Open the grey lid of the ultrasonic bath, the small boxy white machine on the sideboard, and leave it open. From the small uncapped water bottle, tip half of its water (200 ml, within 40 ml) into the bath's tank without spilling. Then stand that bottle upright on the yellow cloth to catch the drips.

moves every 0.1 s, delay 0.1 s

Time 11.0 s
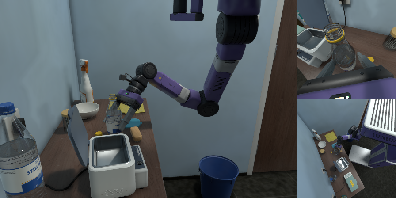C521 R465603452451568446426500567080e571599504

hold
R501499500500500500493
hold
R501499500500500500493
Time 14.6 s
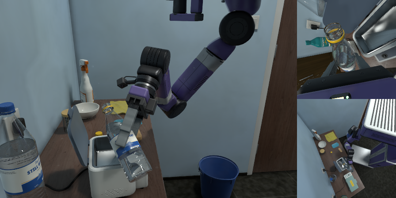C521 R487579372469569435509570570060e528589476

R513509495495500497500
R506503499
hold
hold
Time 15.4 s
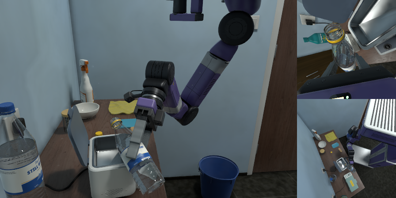C521 R493585368474565429514575564060e539596475

R504500497492500494500
R504501497490500492500
R503501497489500492500
R503500497489500492500
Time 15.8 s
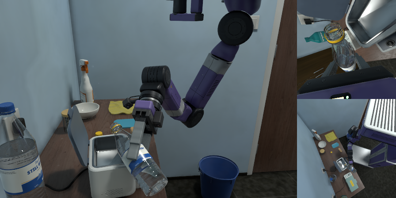C521 R494586367480559422521580556060e545599475

R503500498490500493500
R503499499492500495500
R502498500494501496500
R501497500495501496500
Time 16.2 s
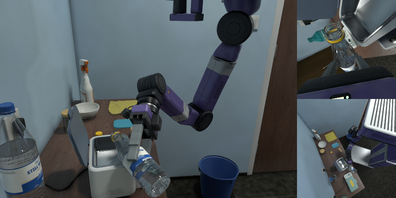C521 R495587366486549414529585544060e555602473

R501497500495500496500
R501497500496500497500
R501497500497500498500
R501497500497500498500
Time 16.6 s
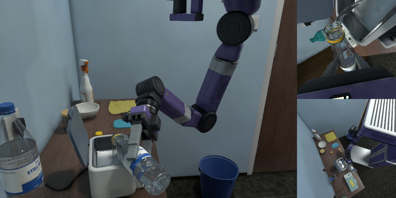C521 R495586366488544411534586538060e558603472

hold
R501498501499500499500
R501498501499500499500
hold
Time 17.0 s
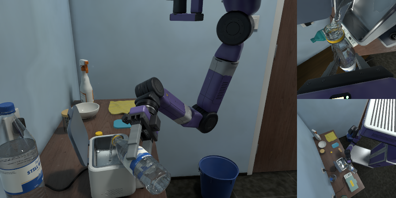C521 R495586366489542410536586535060e559603472

R501497500498500500500
R501497500498500499500
hold
R500497501499500499500
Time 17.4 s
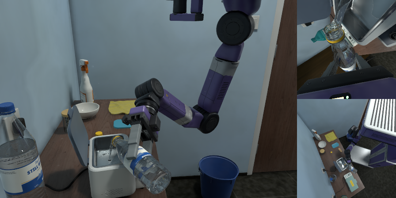C521 R495586366489540409537586534060e560604471

hold
R501498501499500500500
R501498501499500500500
R501497500498500499500
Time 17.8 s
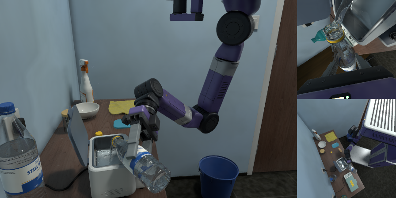C521 R495586366490539409538586533060e560604471

hold
hold
R501498501499500499500
hold
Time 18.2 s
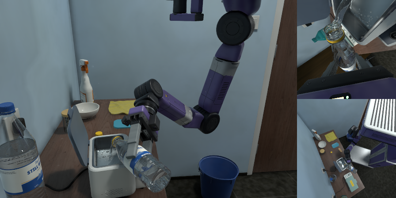C521 R495585366490538408539587531060e561604471

R500498501499500499500
R500497500
R501497500498500500500
R501497500
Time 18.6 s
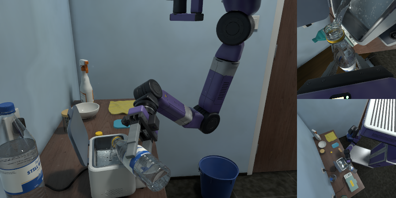C521 R495585366491537408540586530060e561604471

R501497501499500499500
hold
R501497500499500499500
hold
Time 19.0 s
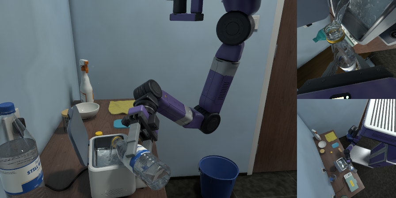C521 R495585366491536407541586529060e561604471

R501497501499500499500
hold
R501498500499500500500
hold
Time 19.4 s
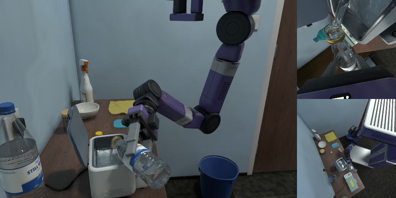C521 R495584366491535407542586528060e561604471

R500500500502500502500
R500502501505500504500
R501503501508499506500
R501502501510500508500
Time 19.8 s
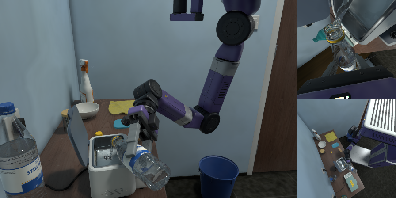C521 R495585366490537408540586531060e561604471

R500501501511500509500
R500499502511500509500
R499498503512500509500
R498496504512500509500
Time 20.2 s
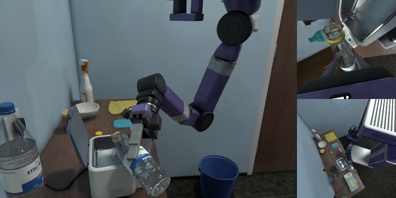C521 R495586366485550415529585545060e554602473

R498495504511500509500
R498494504510500508500
R497495504509500507500
R498496503506500505500
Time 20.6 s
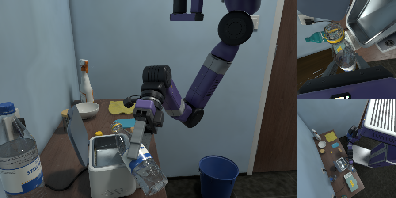C521 R494585368477562425518578559060e543598475

R500497502503500503500
R500497502501500501500
hold
hold
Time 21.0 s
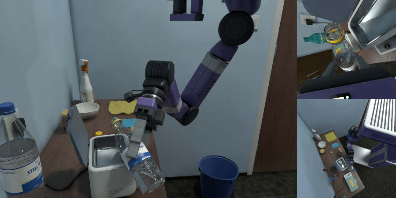C521 R493584369474566429514575564060e539596475

hold
hold
hold
hold
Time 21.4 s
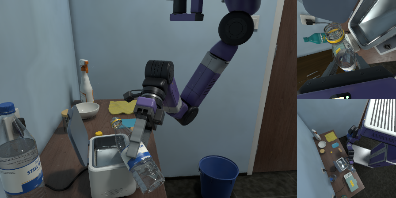C521 R493584369474566429514575564060e538596475

hold
hold
hold
hold
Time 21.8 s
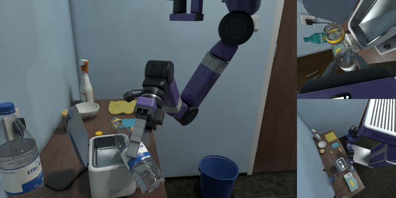C521 R493584369474566429514575564060e538596475

hold
hold
R501496505500499500500
R500493512500498500500
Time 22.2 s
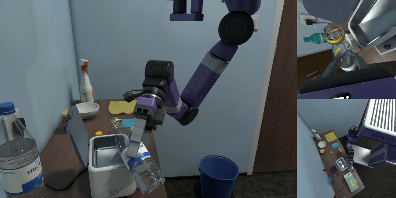C521 R493584369474566429514575564060e538596475

R499488522500498500500
R498484531501497501500
R496483540502496501500
R495482546502496501500
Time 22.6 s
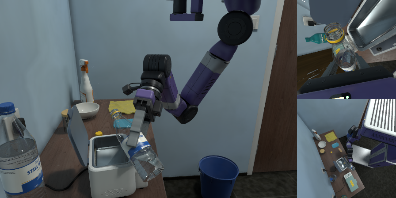C521 R492580378476566429511575566060e538595479

R493482549503497501500
R492485550504498502500
R490488550504498502500
R489490551504499502500e498489531
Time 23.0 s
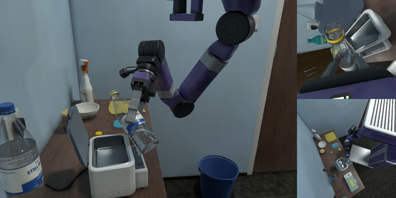C521 R489574398478569431506572569060e537592489

R487493551505500503500e499484542
R486496551506501503500e501479550
R486500552507501503500e506481545
R486502552507501504500e512483542
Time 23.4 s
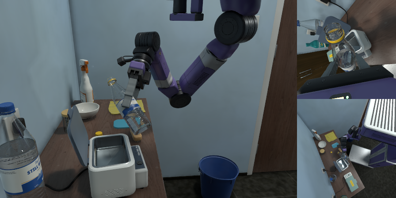C521 R483571420475573436503567574060e537586506

R485505550507502504500e515487535
R485507551507503504500
R486508551508503505500e520492525
R486509551509504506500e521488529
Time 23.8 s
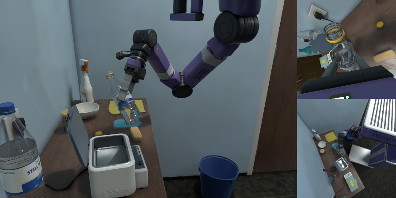C521 R476574443468577445501558581060e543581521

R486511551510505506500e522492523
R487512550510505506500
R489512550510505506500
R489512551510505506500
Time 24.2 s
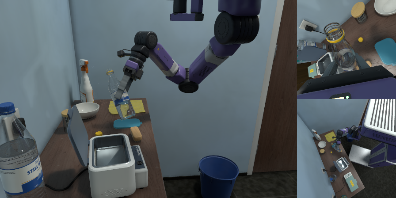C521 R470579465458581459502546589060e553578530

R490512552511506506500
R492512552511506507500
R494511552512506508500
R494510553512506508500
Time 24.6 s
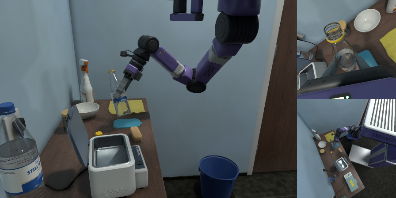C521 R466586488447581476506532595060e565580533

R496509553512506507500
R498509553512507507500
R499507553511507508500
R500506553511506508500
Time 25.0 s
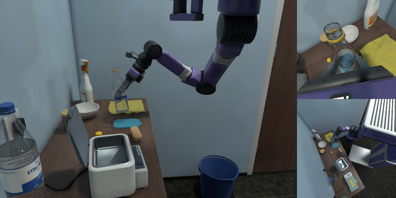C521 R463591511437577496512515598060e577582532

R501505553509506507500
R502505552507506505500
R504505548505506503500
R504506541504505502500
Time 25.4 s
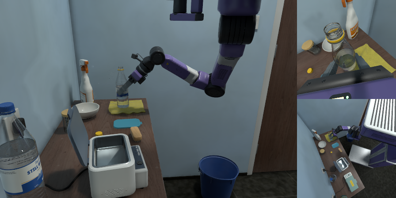C521 R464594534430570512520503598060e588584530

R503509530502504502500
R503511520
R502511509500501500500
R501510502
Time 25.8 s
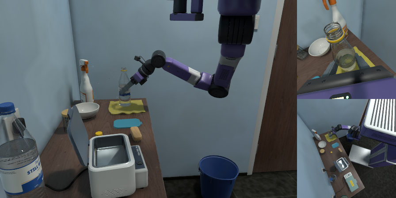C521 R465598548429568518525500597060e592585529

R500506499
R500502499
hold
hold
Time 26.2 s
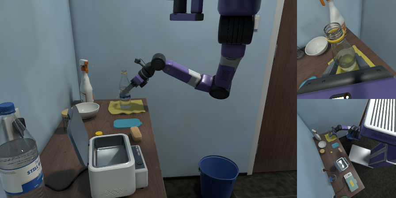C521 R465602549429568519526500597060e592586527

R500500499500500500540
hold
hold
R501499500
